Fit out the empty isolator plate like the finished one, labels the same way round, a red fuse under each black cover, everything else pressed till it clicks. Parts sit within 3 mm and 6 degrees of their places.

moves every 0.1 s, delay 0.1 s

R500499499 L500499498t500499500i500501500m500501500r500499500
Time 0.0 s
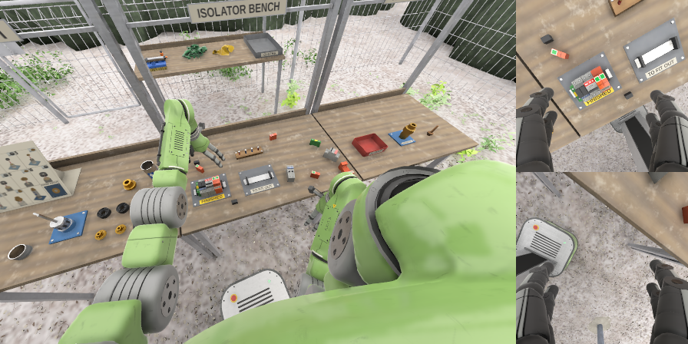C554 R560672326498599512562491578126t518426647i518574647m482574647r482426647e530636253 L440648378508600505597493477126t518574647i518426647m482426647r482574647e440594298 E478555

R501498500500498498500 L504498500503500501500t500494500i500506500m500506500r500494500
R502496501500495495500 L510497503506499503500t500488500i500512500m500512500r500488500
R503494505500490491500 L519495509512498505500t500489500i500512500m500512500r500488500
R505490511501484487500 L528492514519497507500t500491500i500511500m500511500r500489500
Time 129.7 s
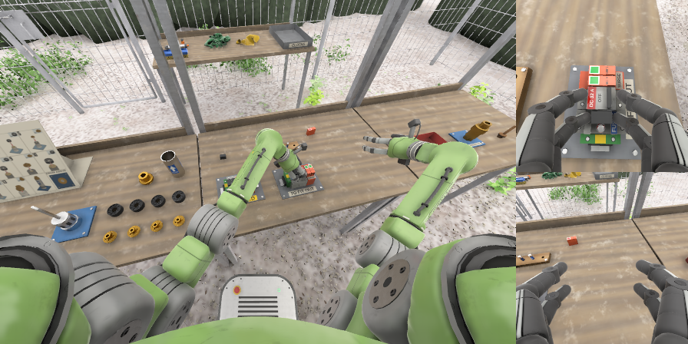C554 R614620377494557582600500508093t518445647i518554647m482554647r482445646e566606272 L540652367556582514524500403039t518527647i518473647m482477645r482524645e468608291 E500554

hold
Lm500497501
Lr500501500
hold
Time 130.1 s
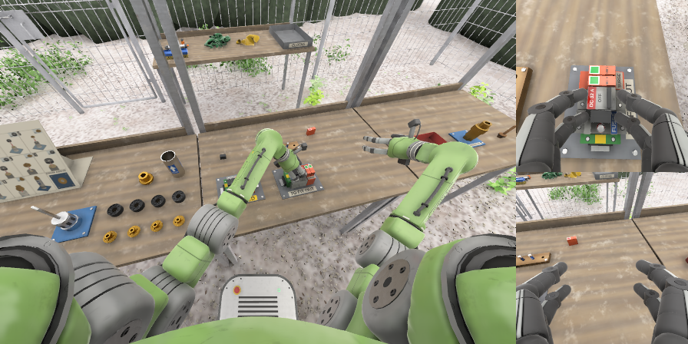C554 R614620377493557582600500508093t518445647i518554647m482554647r482445646e566606272 L540652367556582514524500403039t518527647i518473647m482473646r482527647e468608291 E500554

L499492499
Re501499501 L499483499t500498500i500501500m500502500r500499500e501497503
L499483499t500496499i500505499m500506499r500495499
L499491500t500499500i500501500m500501500r500499500
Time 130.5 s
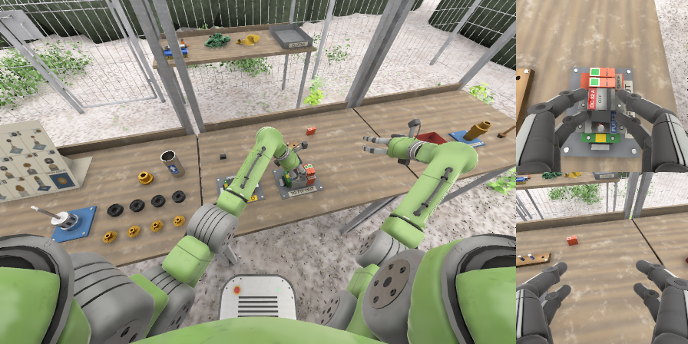C554 R614620377493557582600500508093t518445647i518554647m482554647r482445646e566606272 L540648367556582514524501403038t518527647i518473647m482473647r482527647e468607291 E500554

Li500501500m500501500r500499500
Lt500501500m500499500
Lt500499500i500501500m500501500
Lt500493500i500506500m500507500r500494500
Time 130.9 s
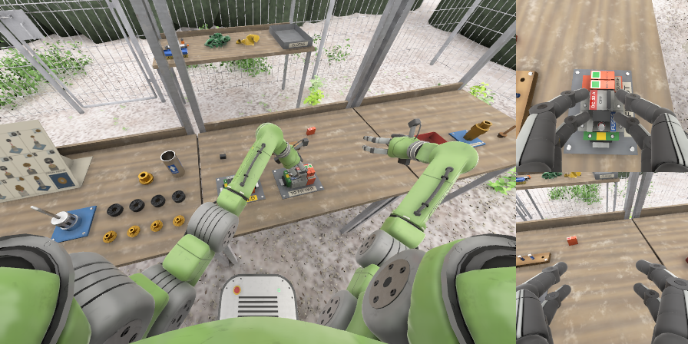C554 R614620377493557582600500508093t518445647i518554647m482554647r482445646e566606272 L540646368556582514524500403035t518526647i518475647m482475647r482525646e468606292 E500554

Lt500488500i500512500m500512500r500489500
Lt500488500i500512500m500512500r500488500
Lt500493498i500511497m500511497r500489497
Lt500499500i500501500m500501500r500499500
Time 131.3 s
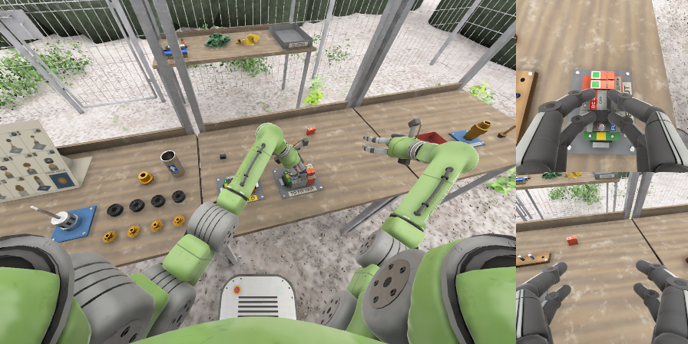C554 R614619377493557582600500508093t518445647i518554647m482554647r482445646e566606272 L540646368556582514524500403010t518513646i518487646m482487646r482514646e468606292 E500554

Lt500499500i500501500m500502500r500499500
L500501499t500484493i500521490m500521490r500479490
L500504499t500499501i500501501m500501501r500499501
L499506499t500492497i500512495m500512495r500488495
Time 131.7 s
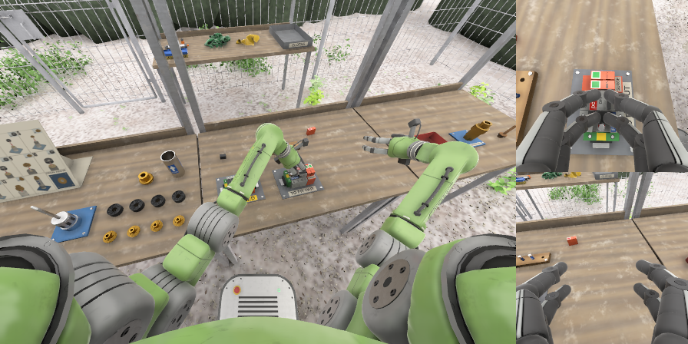C554 R614619377493557582600500508093t518445647i518554647m482554647r482445646e566606272 L540647368556582514524500403000t518507644i518495643m482495643r482506643e468607292 E500554

L498506498t500505503i500494503m500493503r500505503
L498506498
L498508498
L498512497m500494502r500505502
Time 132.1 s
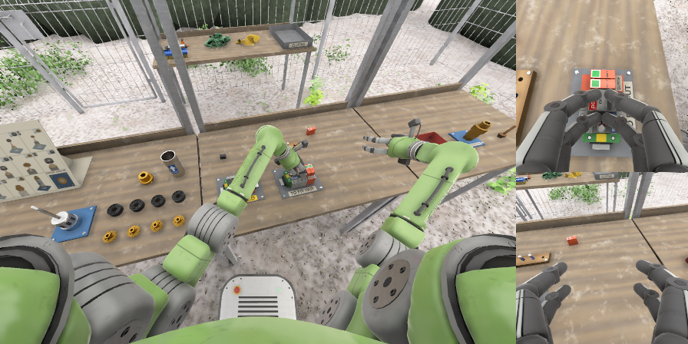C554 R614619377494557582600500508093t518445647i518554647m482554647r482445646e566606273 L540648368556581515524501403005t518511647i518490646m482492645r482508644e468608292 E500554

L498514497t500501500m500493503r500506503
L499515498m500493503r500507503
L499514498498500501500m500493504r500509504
Lm500491504r500509504
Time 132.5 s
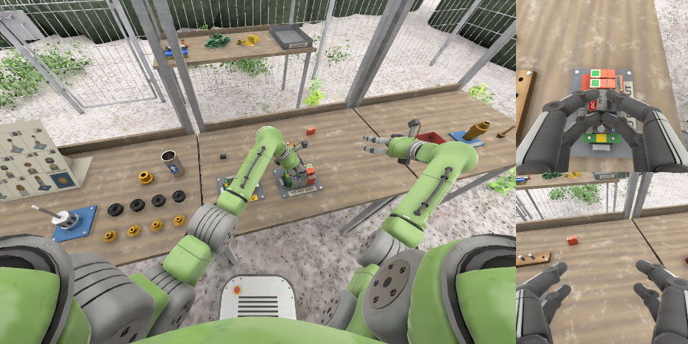C554 R614619377494557582600500508093t518445647i518554647m482554647r482445646e567606273 L540649369556581515524502403007t518512647i518489646m482492644r482508644e468608292 E500554

Lr500510505
L498514497m500490505r500511505
L498509498m500489505r500512505
L499502499500500500500m500488506r500513506
L496494500500499500500m500487506r500514506
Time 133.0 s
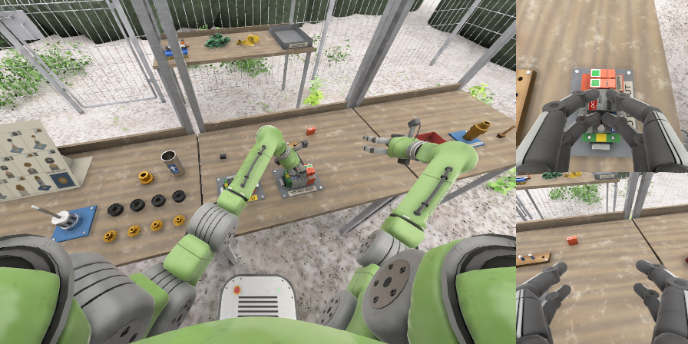C554 R614620377493557582600500508093t518445647i518554647m482554647r482445646e567606273 L540648368556582515524501403007t518512647i518489646m482491646r482509645e468607292 E500554

L492487501500496499500t500501500i500498501m500487505r500514505
L479486506501490498500t500506500i500493501m500488501r500515502
L463490512501483498500t500512500i500488500m500493497r500508498
L451496516501478497500t500516500i500484500m500491497r500508497
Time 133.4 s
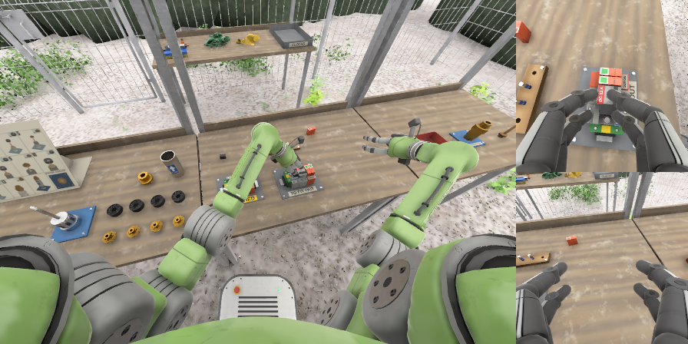C554 R614619376493557582600500508093t518445647i518554647m482554647r482445646e566606272 L532644371554581523537501407018t518518647i518483647m482476649r482526650e464608288 E500554

L446499519501474497500m500494497r500504497
L444501521502473497500i500492500
L444500522502473498500m500499499r500501499
L444500521502473498500
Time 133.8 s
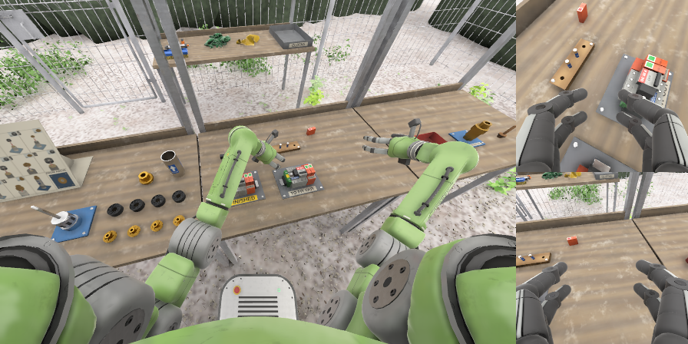C554 R614619377493557582600500508093t518445647i518554647m482554647r482445646e567606272 L512644380547578541565501424042t518529647i518472647m482471647r482530647e458611284 E500554

L444499521502472498500
L444500521503472499500
L444500521503473499500
L444500522503473499500
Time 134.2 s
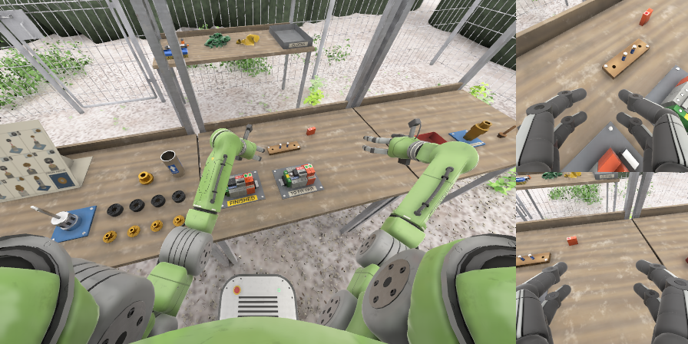C554 R614619377493557582600500508093t518445647i518554647m482554647r482445646e567606272 L489644389530576558589500454043t518530647i518471647m482471646r482530647e453613280 E500554

L444499522503472500500
L444500522504472500500
L445502522504472500500
L453513519503476500500
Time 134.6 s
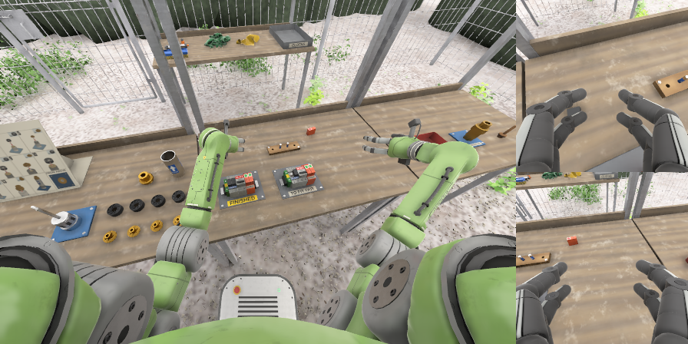C554 R614619377493557582600500508093t518445647i518554647m482554647r482445646e567606272 L465644399506573568600500491043t518530647i518471647m482471646r482530647e450613281 E500554

L464525515502482501500
L479531508501489501500
L491528503
L498519499
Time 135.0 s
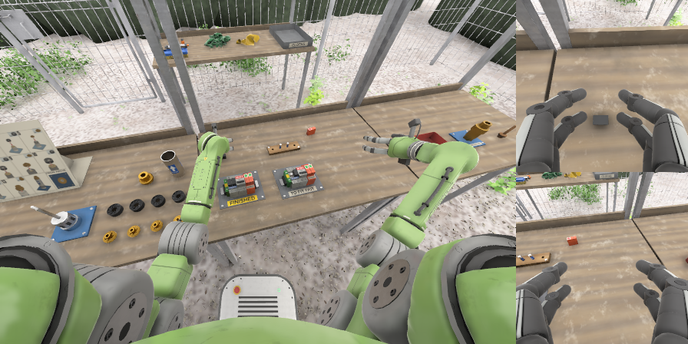C554 R614619377494557582600500508093t518445647i518554647m482554647r482445646e567606272 L452655405490571569599500514043t518530647i518471647m482471646r482530647e449616285 E500554

L500508498
hold
hold
L500506500501500500500t500498500i500501500m500501500r500499500
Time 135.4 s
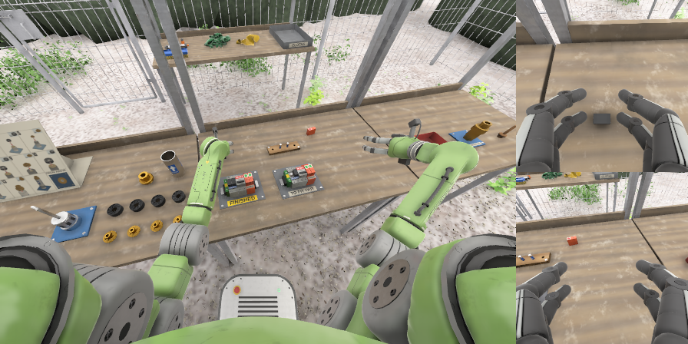C554 R614619377494557582600500508093t518445647i518554647m482554647r482445646e567606272 L452657405490571570599500514043t518530647i518471647m482471646r482530647e449617285 E500554

L500512500501499500500t500496499i500505499m500504499r500495499
L500516499t500490497i500515496m500514496r500486496
L500514499t500499500i500501500m500501500r500499500
L500510498t500502501
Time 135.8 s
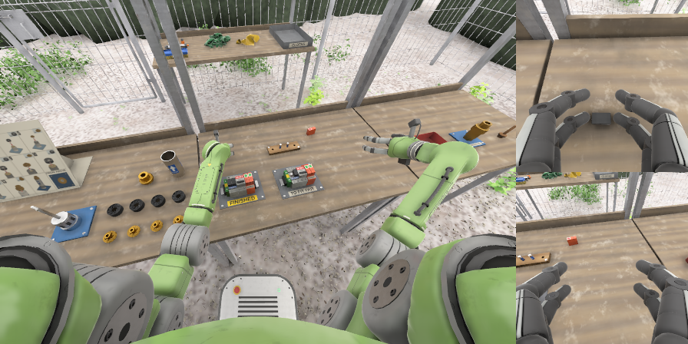C554 R614619377494557582600500508093t518445647i518554647m482554647r482445646e567606272 L452662405489571570599500515028t518523645i518479645m482478645r482522645e450618284 E500554

hold
Lm500497501
Lt500497500i500503500m500502500r500498500
Lt500495500i500505500m500504500r500495500
Lt500495500
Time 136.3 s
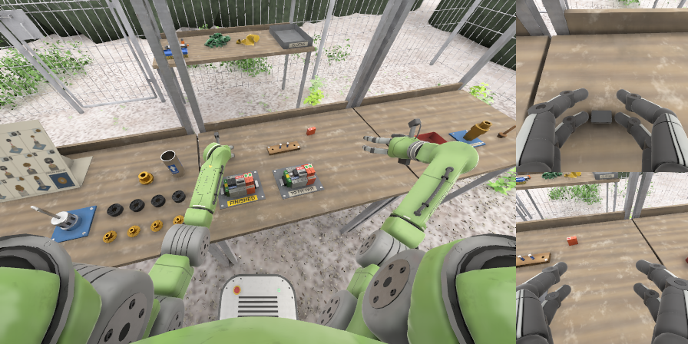C554 R614619377494557582600500508093t518445647i518554647m482554647r482445646e567606272 L452664405489571570599500515037t518526647i518474647m482473646r482527646e450619284 E500554

Lt500495500i500505500m500504500r500495500
Lm500504500r500496500
Lt500495498i500506498m500506498r500494498
L499497499t500488495i500518493m500518493r500482493
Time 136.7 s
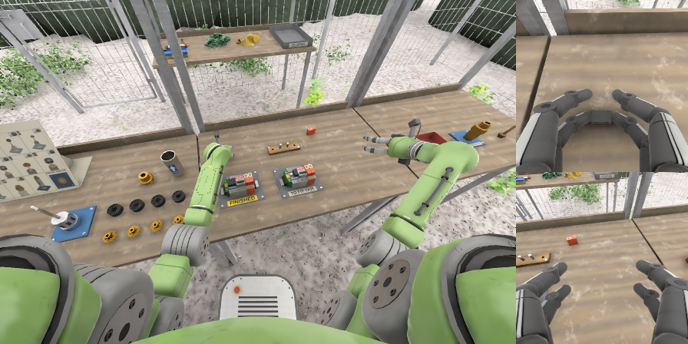C554 R614619377494557582600500508093t518445647i518554647m482554647r482445646e567606272 L452664405489571570599500515024t518520647i518480646m482478646r482522647e450619284 E500554

L499488499t500481491i500527487m500528487r500471487
L499478499t500486494i500521490m500526489r500474489
L500473499t500510505i500486506m500501502r500500501
L500474499500499500500t500512505
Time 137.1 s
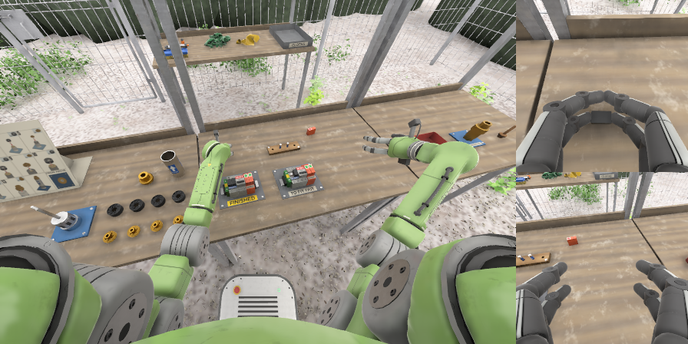C554 R614619377494557582600500508093t518445647i518554647m482554647r482445646e567606272 L452659405489570570599500515000t518508641i518497640m482479645r482519646e450618284 E500554

L499483499
L499493499m500504500r500498500
hold
Lm500504499r500497500
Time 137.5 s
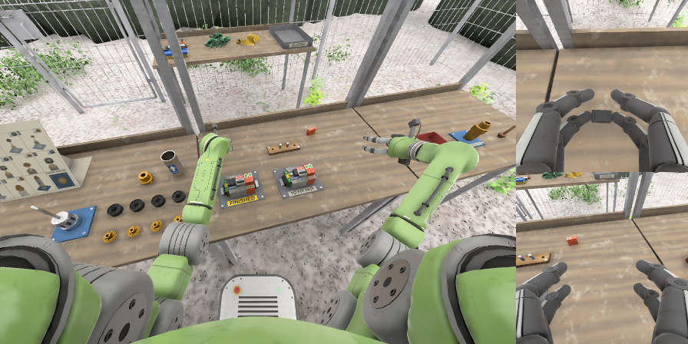C554 R614619377494557582600500508093t518445647i518554647m482554647r482445646e567606272 L452652405489570570599500516022t518519646i518481647m482478648r482522647e450615285 E500554

Lm500504499
L500497499m500505498r500496499
L502488498500501500500r500495499
L506479496500504500500m500505498
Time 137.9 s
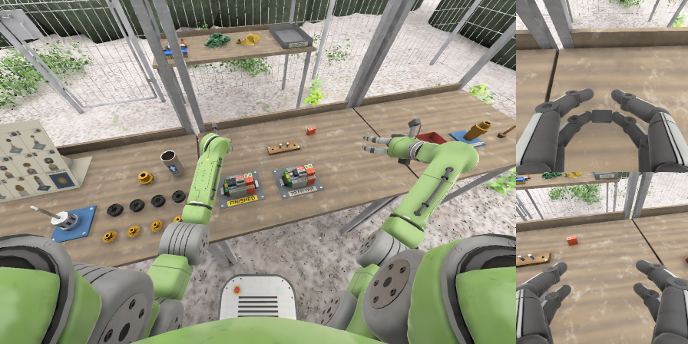C554 R614619377494557582600500508093t518445647i518554647m482554647r482445646e567606272 L452652405489571570599500516023t518520646i518481647m482479648r482522648e450615285 E500554

L519476489500511500500r500494498
L534480482500519500500m500505498
L546487477500525500500r500493498
L551494475500528500500m500506498
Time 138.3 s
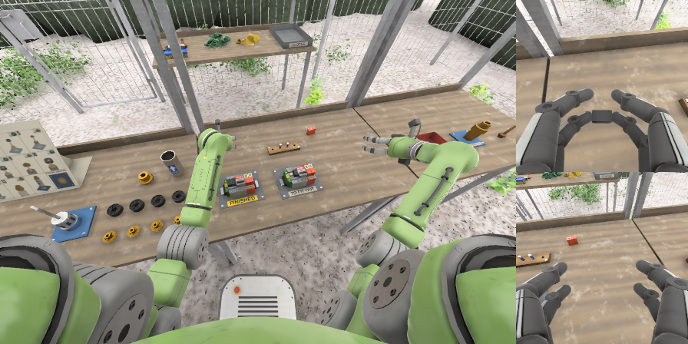C554 R614619377493557582600500508093t518445647i518554647m482554647r482445646e567606272 L460644401499570571600500501023t518520646i518481647m482479647r482522647e450614281 E500554

L553499474500529500500r500493498
L554500474500530499500
L554500474500530499500m500507498r500492498
L554499474500530499500
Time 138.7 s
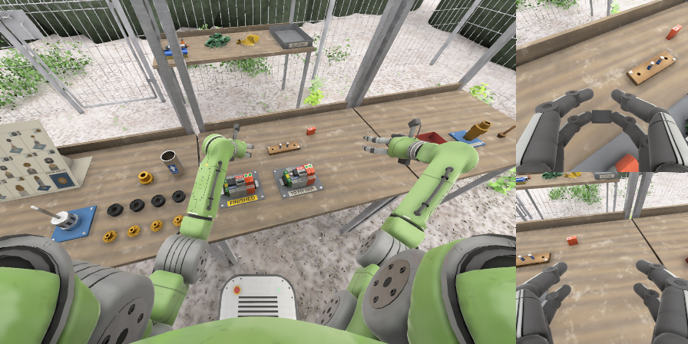C554 R614619377493557582600500508093t518445647i518554647m482554647r482445646e567606272 L486643389530570564590501457023t518520646i518481647m482479647r482521647e451615275 E500554

L555500474499530500500r500492497
L555500474499530500500m500508498r500492497
L555500474500530499500r500491497
L554500475500530499500
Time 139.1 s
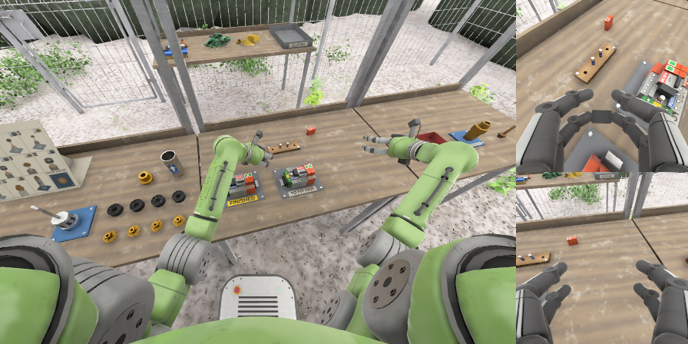C554 R614619377494557582600500508093t518445647i518554647m482554647r482445646e567606272 L509643378553571547565501424023t518520646i518481647m482479647r482521647e454614277 E500554

L552499476500529500500
L547500478499526500500m500509498
L535505484499519499500r500491497
L521509489500512499500m500510497
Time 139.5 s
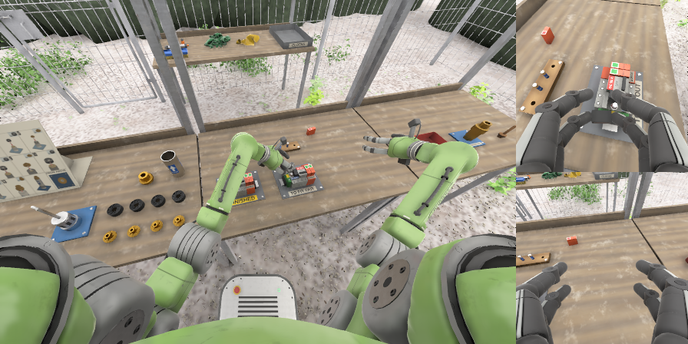C554 R614620377494557582600500508093t518445647i518554647m482554647r482445646e566606272 L528643369565571526536501407023t518520646i518481647m482479647r482521647e458612282 E500554

L509507494500506499500r500490497
hold
Lm500510497
L499500499500500500500m500511497
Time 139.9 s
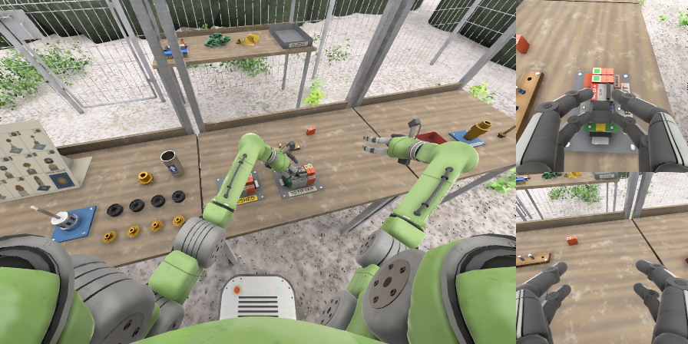C554 R614619377494557582600500508093t518445647i518554647m482554647r482445646e566606272 L534645366569570518525500403023t518520646i518481647m482479647r482521647e460612284 E500554

hold
Lr500489497
Lm500511496
L500501500
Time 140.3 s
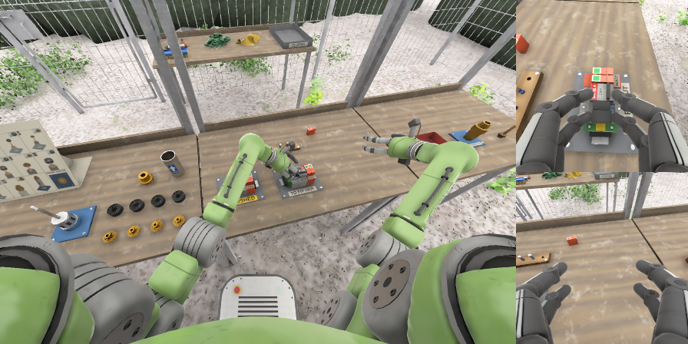C554 R614620377493557582600500508093t518445647i518554647m482554647r482445646e566606272 L534646366569571518525500403023t518520646i518481647m482479647r482521647e460612284 E500554

L501503500m500512496
L501503500
Lr500488497
L499503499
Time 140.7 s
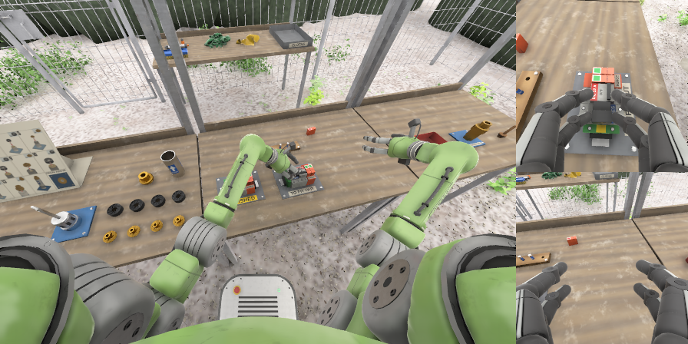C554 R614619377493557582600500508093t518445647i518554647m482554647r482445646e566606272 L535647366569571518525500403023t518520646i518481647m482480647r482521647e461612285 E500554

L499507499m500512496
L499509499r500487496
L499509499t500502500i500498500m500510496r500489496
L499506499t500507500i500492500m500504497r500495497
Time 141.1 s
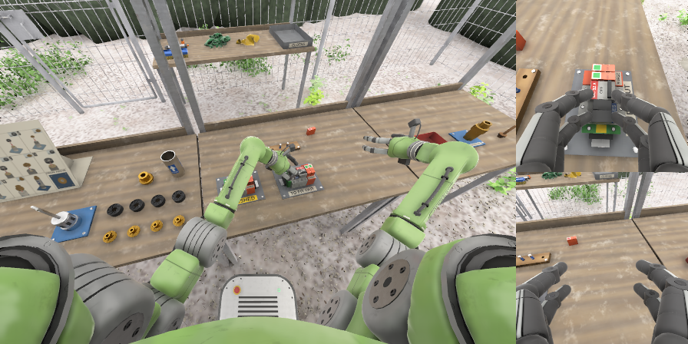C554 R614619377494557582600500508093t518445647i518554647m482554647r482445646e566606272 L535650366569571518525500403023t518520646i518481647m482480647r482521647e461613285 E500554

Lt500507500m500502497r500497497
Lm500501498r500498497
Lm500501499r500499498
Lt500501500m500500499r500500499
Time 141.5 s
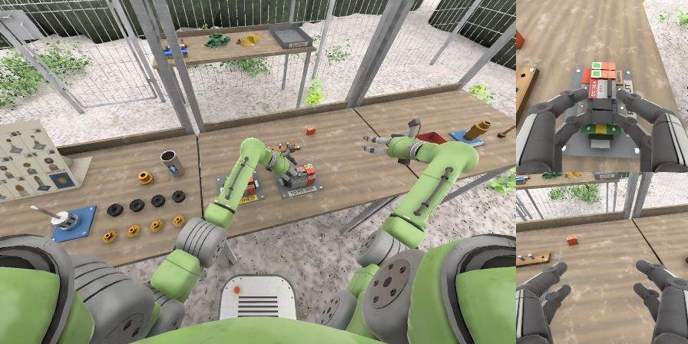C554 R614620377493557582600500508093t518445647i518554647m482554647r482445646e566606272 L535651367569571518525500403038t518527646i518473647m482478645r482522645e460613285 E500554

Lm500499500r500501500
Lm500498500r500502500
Lm500497501r500503501
Lm500496502r500504501
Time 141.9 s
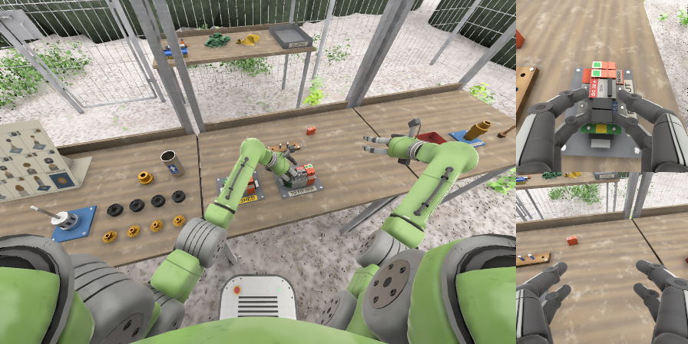C554 R614619377493557582600500508093t518445647i518554647m482554647r482445646e566606272 L535651366568571518525500403039t518527646i518473647m482477645r482523645e460613285 E500554

Lr500504502
Lm500497501
hold
Lm500499500
L499491499
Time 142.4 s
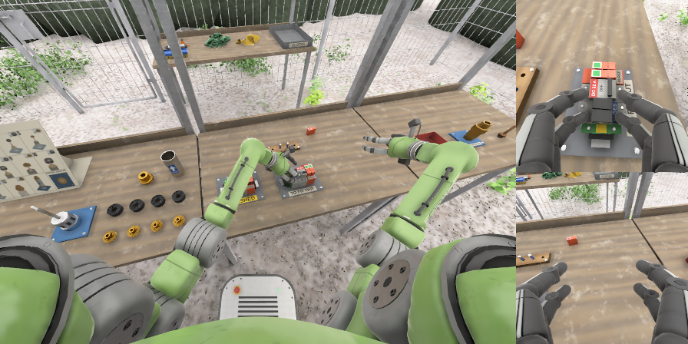C554 R614619377493557582600500508093t518445647i518554647m482554647r482445646e566606272 L535651366569571518525500403039t518527646i518473647m482473647r482528647e460613285 E500554

L499482499t500499500i500502500m500502500r500498500
L499482499500501500500t500496499i500507498m500507498r500493498
L500491498500502500500t500499500i500501500m500501500r500499500
L500498499t500494499i500508498m500508498r500492498
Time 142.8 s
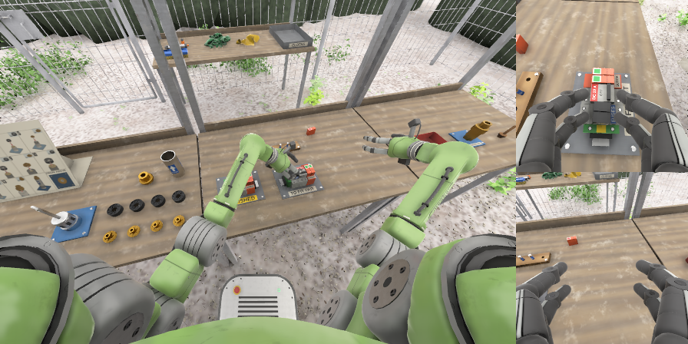C554 R614619377493557582600500508093t518445647i518554647m482554647r482445646e566606272 L535646366569571517524500403033t518525646i518476646m482476646r482524646e461612285 E500554

Lt500500501i500498501m500498501r500502501
hold
Lt500500501i500499501m500499501r500501501
Lt500493500i500507500m500507500r500493500
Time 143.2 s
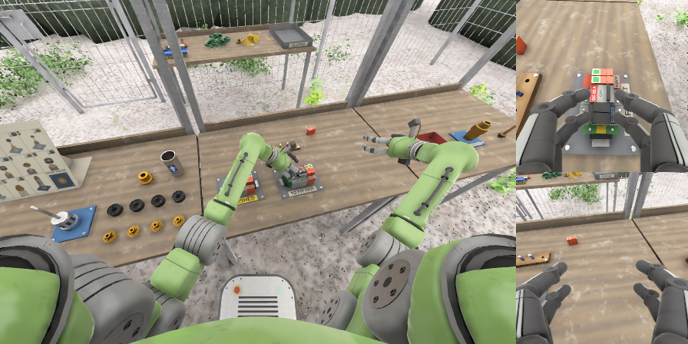C554 R614620377493557582600500508093t518445647i518554647m482554647r482445646e566606272 L535646366569571517524500403032t518524647i518476647m482476646r482524647e461611286 E500554

Lt500488500i500512500m500512500r500488500
Lt500495499i500505499m500505499r500495499
Lt500483493i500523490m500523490r500476490
Lt500497500i500503500m500502500r500497500
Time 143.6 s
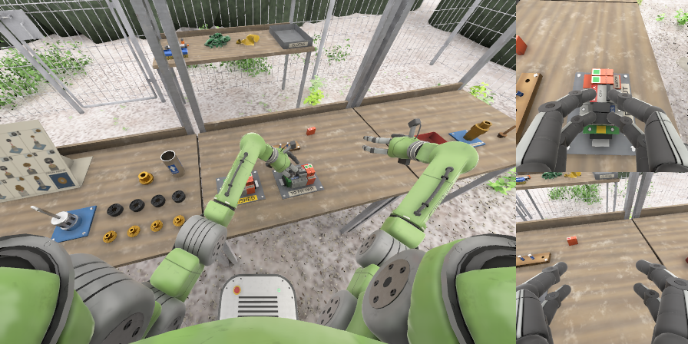C554 R614619377493557582600500508093t518445647i518554647m482554647r482445646e566606272 L535646366569571517524500403014t518515646i518485646m482485646r482515646e461611286 E500554

Lt500492497i500512496m500511496r500488496
Lt500484492i500522488m500523488r500477487
Lt500502501i500497502m500497502r500503502
L499501499t500494498i500508497m500509497r500491496
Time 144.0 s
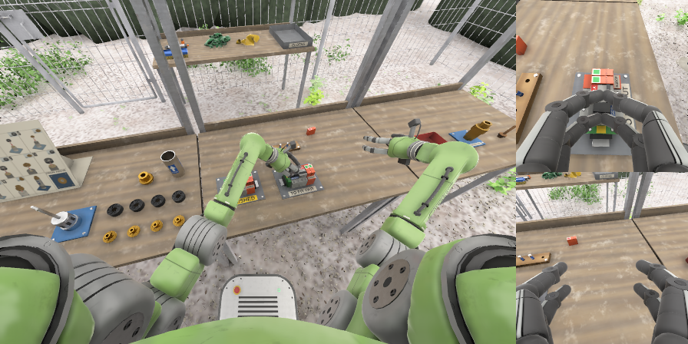C554 R614619377493557582600500508093t518445647i518554647m482554647r482445646e566606272 L535646366569571517524500403000t518507644i518496643m482494643r482505643e461611286 E500554

L499504499t500506503i500492504m500493504r500507504
L499506499
L498507498t500505502
L498507498m500497501
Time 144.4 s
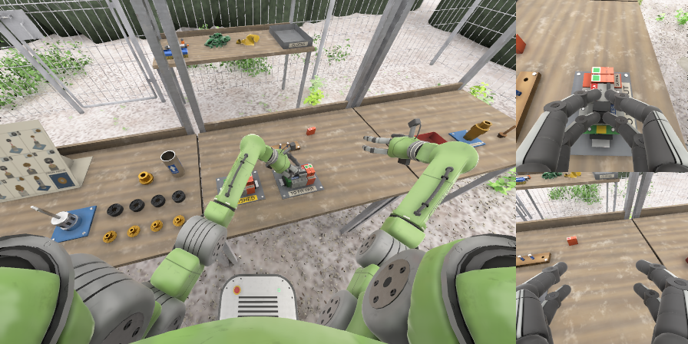C554 R614619377493557582600500508093t518445647i518554647m482554647r482445646e566606272 L535647367569570517524500403006t518512646i518490646m482490646r482509646e461612285 E500554

L498510497
L498513497m500497501r500504501
L498516497r500505501
Lm500497502r500506502
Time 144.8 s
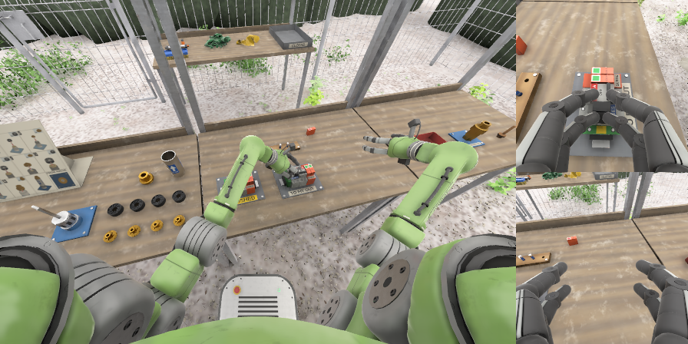C554 R614619377494557582600500508093t518445647i518554647m482554647r482445646e567606273 L535648367570570518524502403009t518513647i518488647m482490645r482509645e461613286 E500554

Lt500499500m500496502
L498515497498501501500r500506503
Lm500495503r500507503
Lr500507504
